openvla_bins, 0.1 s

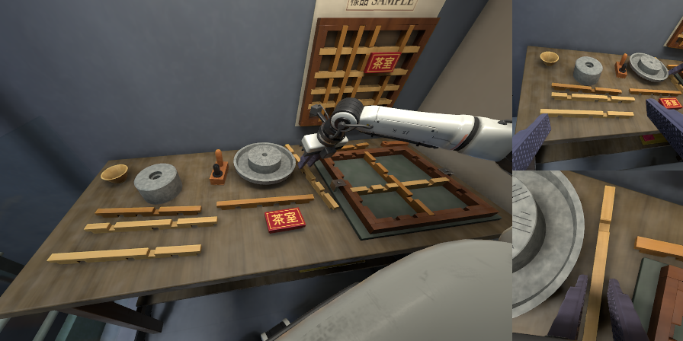R 185 -25 640, -12 42 90, 95 -20 22, 28. L -389 117 45, 21 -14 97, 93 -28 -24, 128. Base. Head -26 42. Camera 1249, 0 -74 -67

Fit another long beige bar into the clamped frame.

128 130 132 128 128 128 55 128 128 128 128 128 128 255 128 128 128 128 128
